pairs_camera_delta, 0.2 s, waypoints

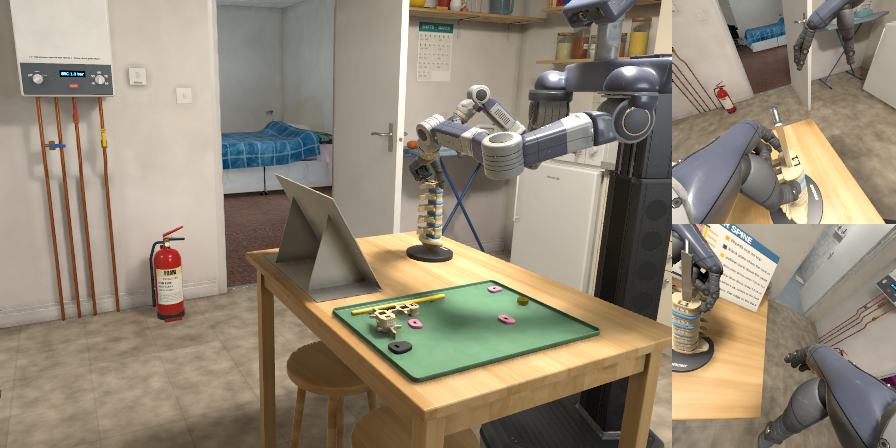R 377 -242 1939, -1 97 24, -100 0 -5, 96, tips 15 -12 123, 21 106 124, 4 106 125, -13 107 122, -28 104 102. L 310 -128 1732, 39 82 42, 45 22 -86, 28, tips 16 -18 124, 15 -75 125, 6 -45 62, -10 -43 56, -22 -42 51. Base. Camera 1275, 1 -97 -25

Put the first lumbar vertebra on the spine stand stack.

R: position x=+0 y=+0 z=+0 rotation rx=+0.1 ry=+0.0 rz=+0.1 | L: position x=+0 y=-8 z=-2 grip=+4 thumb thumb_x=+0 thumb_y=+3 thumb_z=+0 index index_x=+0 index_y=-3 index_z=+0 middle middle_x=+0 middle_y=+0 middle_z=+0 ring ring_x=+0 ring_y=+1 ring_z=+0 little little_x=+1 little_y=+0 little_z=+0 | base forward=+0 left=+0 turn_left=+0.0
